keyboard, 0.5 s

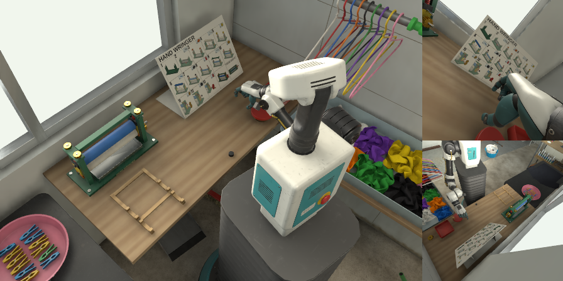R 135 1153 1139, -25 94 24, -67 -34 66, 38, tips 15 10 124, 15 84 125, 6 43 75, -10 40 66, -21 39 60. Base. Camera 1255, 0 78 62, 100 0 0

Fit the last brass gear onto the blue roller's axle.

> a2 s1 B 0 -9 -2.1
